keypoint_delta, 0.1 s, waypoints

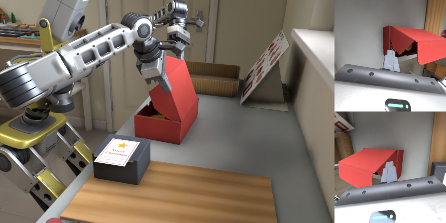R 5 284 819, 36 85 38, -4 42 -91, 0. L 57 283 1133, 7 87 -50, -49 -40 -77, 0. Base. Camera 480, 1 40 92, 100 -2 0

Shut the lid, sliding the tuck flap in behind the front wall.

R501500500498501500498501500 L542504459495496495497496493 B500500500
